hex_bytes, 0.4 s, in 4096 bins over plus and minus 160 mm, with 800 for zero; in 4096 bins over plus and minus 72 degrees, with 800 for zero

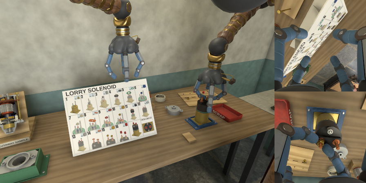R 378 420 757, 0 100 0, -94 0 35, 19, tips 0 -19 163, 136 0 166, 0 20 162, -138 0 164. L -64 250 713, 0 100 0, 99 0 16, 83, tips 0 51 179, 52 0 179, 0 -51 178, -52 0 179. Base. Camera 569, -1 43 90, 100 3 0

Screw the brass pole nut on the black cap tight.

8038027FF7FF7FE739E6C8008008008448007C98008008007CD8007D080080080080080080092D800800800800800800800800800800800800800800800
